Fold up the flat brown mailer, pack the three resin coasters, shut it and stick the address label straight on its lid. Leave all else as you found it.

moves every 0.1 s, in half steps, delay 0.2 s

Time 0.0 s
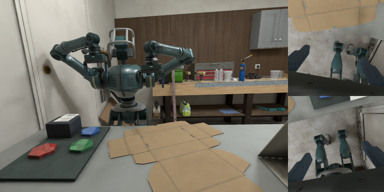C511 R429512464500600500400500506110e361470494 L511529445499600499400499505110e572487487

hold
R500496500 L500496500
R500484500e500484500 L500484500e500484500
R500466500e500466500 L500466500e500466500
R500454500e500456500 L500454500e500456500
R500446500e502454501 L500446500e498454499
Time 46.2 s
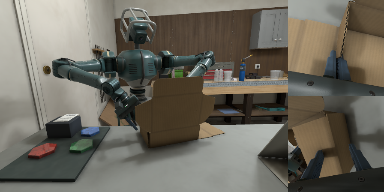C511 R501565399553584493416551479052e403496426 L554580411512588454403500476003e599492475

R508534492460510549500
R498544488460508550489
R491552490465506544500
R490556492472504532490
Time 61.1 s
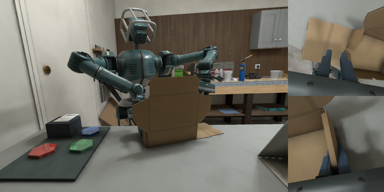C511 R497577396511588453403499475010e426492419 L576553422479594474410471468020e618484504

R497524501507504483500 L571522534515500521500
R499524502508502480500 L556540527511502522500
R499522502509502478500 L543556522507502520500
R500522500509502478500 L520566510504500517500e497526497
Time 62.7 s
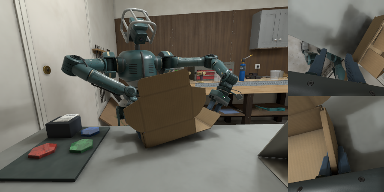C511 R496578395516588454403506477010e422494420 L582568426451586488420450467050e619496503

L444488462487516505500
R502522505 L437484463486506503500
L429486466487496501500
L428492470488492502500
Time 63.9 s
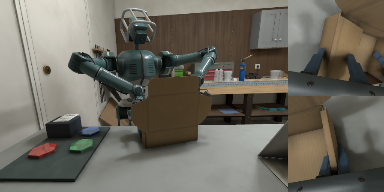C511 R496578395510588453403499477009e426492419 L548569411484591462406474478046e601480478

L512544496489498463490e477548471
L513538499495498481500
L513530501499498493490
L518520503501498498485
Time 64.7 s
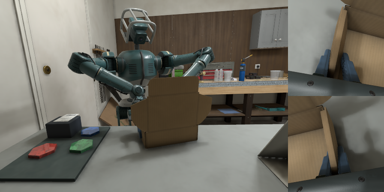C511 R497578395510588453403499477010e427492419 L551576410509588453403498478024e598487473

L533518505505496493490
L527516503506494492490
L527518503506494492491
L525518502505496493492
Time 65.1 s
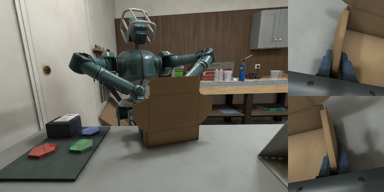C511 R498579396511588453403499476009e427492419 L553576411508588453403496478017e600488475

L525518502505496493492
L523518501506496492493
hold
L523518501
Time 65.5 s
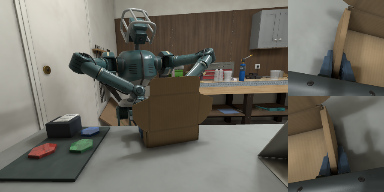C511 R498579396511588453403499476009e427492419 L553576411508588453403497478014e600488475

L527516503
L532516502
L535516504502496494494
L537516505503494493494
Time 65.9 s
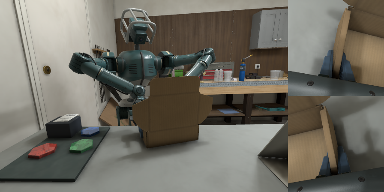C511 R498579396511588453403499476009e427492419 L554576411508588453402497478011e600488476

R489520500503500499500 L537514505505494493494
L533514503504496495495
R486518496
L532514502
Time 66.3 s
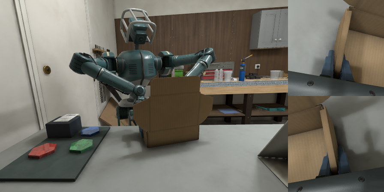C511 R499579396511588453403499476009e428493419 L554576412509588453403498478010e600488476

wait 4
R486518496503498499505 L532522500500494494505
R488518497 L530532500499494493500
L529540497498496490500
R490518498503500499505 L529542499499496491505
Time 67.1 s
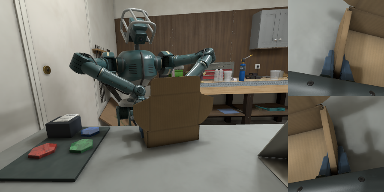C511 R499579396511588453403499476010e428493419 L555578412512587451403500477010e600489475

R491516496 L527538498499496493500
R493516497 L525544497498496490500
L526552495496496490500
L524558495494496489500
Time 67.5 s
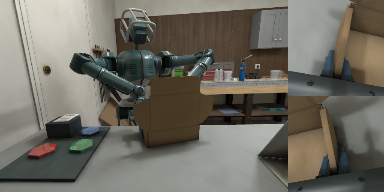C511 R499579396511588453403499476010e428493419 L555579411513586451403502478010e599490474

L524560495
hold
R502506494502500501500 L502506494502500501500
hold
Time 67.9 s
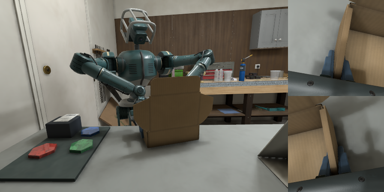C511 R499579396510588453403499477010e428493419 L555579411513586451402502478010e599491474

hold
hold
hold
R500502500502502496513 L501504498500500500513
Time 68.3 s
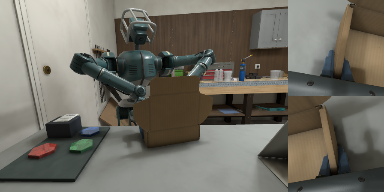C511 R499579396510588453403499477010e428493419 L555579411512587452402501478009e599490474

R500494500503502497521 L503496499504500502521
R498462504505502498500 L504460502506500502500
R495424507507500499500 L506420507506500500540
R488402514508500501500 L506394516508500501540
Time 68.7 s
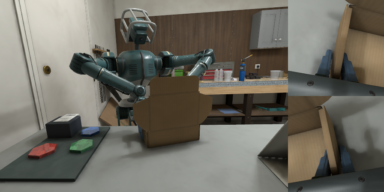C511 R498574396510589456402500478031e427491419 L555573411510589455402501479033e600487475

R483396519510500502540 L509386525512500503540e516426539
R477396525514498504540 L513388538518500503533
R464398529517498505540 L513392553522498505540
R442412530517500505532 L495406576524498505540
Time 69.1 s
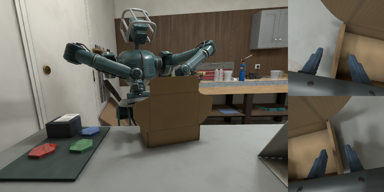C511 R494551401509593464402501478053e419478422 L557549418509593464402501479069e604472484

R420430532516500504540e419470540 L473424593524496505500
R402448527512506503540e408482549 L453440597522492505500
R393460523507514503533 L442452597522490505500
R388468521506520502500 L439464596522488505500e482462506
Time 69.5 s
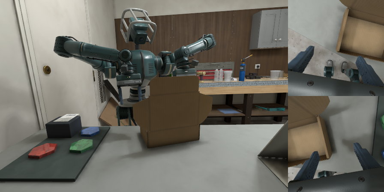C511 R476536407506596473402501481089e402471431 L550533437506598480403500475105e606463493

R387472516502522501500 L443472585517490505500
R385478515499524502500 L463484552512494503500
R385480515499524502500 L486496518
R387482512501524503500
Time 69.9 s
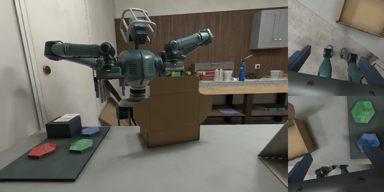C511 R452530411502597474400501497108e381477446 L541527452504599490405501470105e603456494

R387484512501522503500
R393486512499520502500
R403488510499518502500
R439494505501512503500
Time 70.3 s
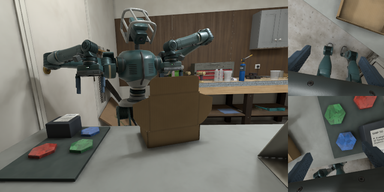C511 R429526414499597474401502512108e367489464 L541527452504599490405501469105e602456493

R478498502
hold
hold
L500500500
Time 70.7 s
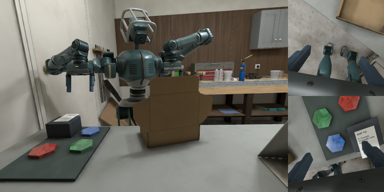C511 R424526415497597475401501516108e365493469 L541528451504599490405501469105e602456493

hold
hold
L501500503
hold
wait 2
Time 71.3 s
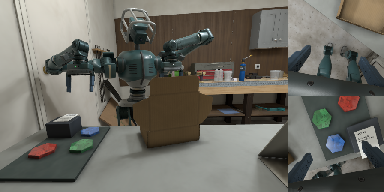C511 R423526415497597475401501516108e365493469 L541527452504599490405501469105e603457493

R480522470500512500500
R461546443500524500500
R448560427500530500500 L499500497
R444564421500534500500
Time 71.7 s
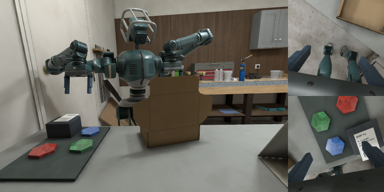C511 R418532407494597476404501527108e365494468 L541527452504599490405501469105e603457493

R443566418500542500500
R444568416497544501500
R443568418497538501500e522480457
R445566423499530502500
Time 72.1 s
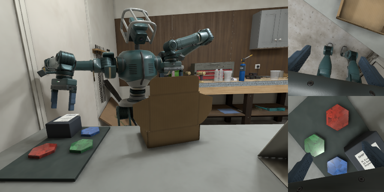C511 R405547389486597479416500554108e367492463 L541527452504599490405501469105e603456493

R452560433500516500500
R463556443498506499500
R479532467
R492510488
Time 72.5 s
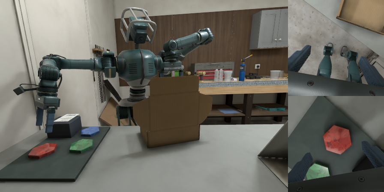C511 R396559376484597480423500563108e372489454 L541528452504599491405501469105e603456493

hold
hold
L500500500
hold
hold
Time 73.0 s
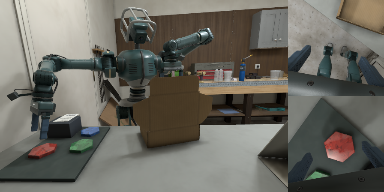C511 R395559375484596479422500563108e373489453 L541527452504599490405501469105e603456493

R502498501
hold
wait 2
R498524504
R496548505
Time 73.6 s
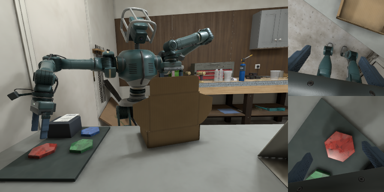C511 R396560375484596479422501563108e373489453 L541527452504599490405501469105e603456493

R496560505
R497562503
R497558501e506518490
R497550501
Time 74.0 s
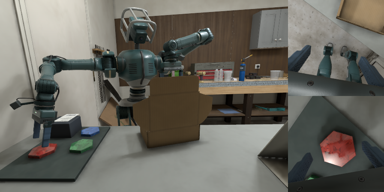C511 R395573376484596480422500563108e374491451 L541527452504599490405501469105e603456493

R499528502
R500508500
hold
R500500500500500500460
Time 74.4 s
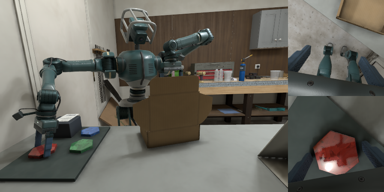C511 R394578376484596479422500563108e375494450 L541527452504599490405501469105e603456493

R500500500500500500460
R500500500500500500460
R500500500500500500460
R500500500500500500460
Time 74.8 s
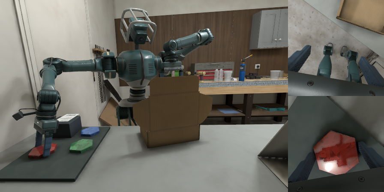C511 R394578376484596479422500563087e375494450 L541527452504599490405501469105e603457493

R500500500500500500490
R500500500500500500490
R500500500500500500490
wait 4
R514462504
R534428507
R569428511
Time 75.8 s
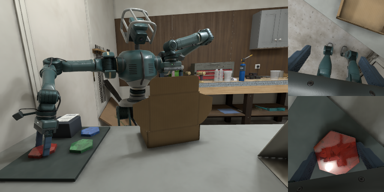C511 R395575376484596479422500563086e374493451 L541527452504599491405501469105e603457493

R597454516502502501500
R609480519
R611500520500502500500
R596520518e543492453
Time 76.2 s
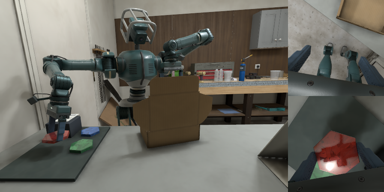C511 R418564380483596480423500564086e377491447 L541527452504599490405501469105e603457493

R576532514501502498500
R540524508
R512508503
hold
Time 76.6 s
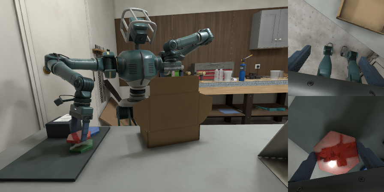C511 R431569383483597480424500565086e385490439 L541527452504599490405501469105e603456493

hold
R502516496
R500530494
R500528496
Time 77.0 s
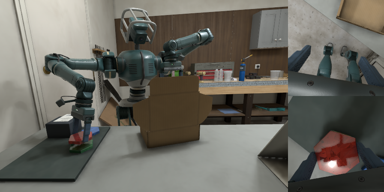C511 R431570383483597480424500565086e385490438 L541527452504599490405501469105e603456493

R501516498500500500520
R500508500
hold
hold
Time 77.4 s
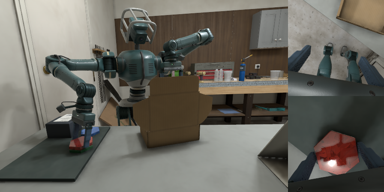C511 R431575382483597480424500565103e387492437 L541527452504599490405501469105e603456493

R500502500
R500512500
R500522500
R499518502
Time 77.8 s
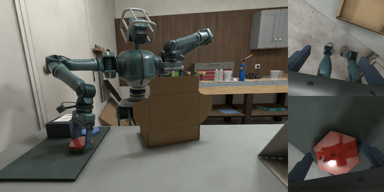C511 R431576382483597480424500565106e387492437 L541527452504599490405501469105e603456493

hold
hold
R500500500500500500460
R501500498500500500460
R501500498500500500460
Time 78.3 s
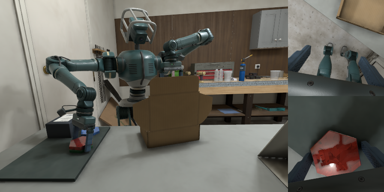C511 R431578382483597480424500565105e387493437 L541527452504599490405501469105e603456493

R500500500500500500460
R500500500500500500460
R500500500500500500490
R500500500500500500490
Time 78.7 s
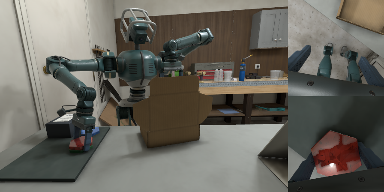C511 R431578382483597480424500565086e387493436 L541527452504599490405501469105e603456493

R500500500500500500490
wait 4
R499464513
R497430529
R494426560500498500500
R492450592499496502500
R489476606
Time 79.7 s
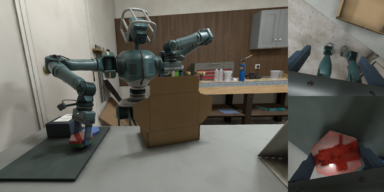C511 R431567389484597480423500564086e381490442 L541527452504599490405501469105e603456493

R489498604500498500500
R493518590
R494530573
R496522542
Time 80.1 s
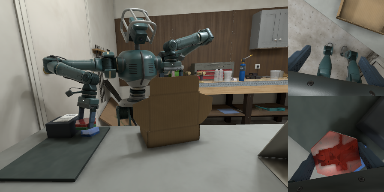C511 R429566411484596479422501563086e372493454 L541527452504599490405501469105e603456493

hold
R502500501
hold
R500500500
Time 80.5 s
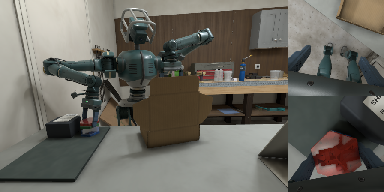C511 R428569416484597480422500563086e371494456 L541527452504599490405501469105e603456493

R500502500
R498514499
R499528497e506496490 Le500502500
R501528498
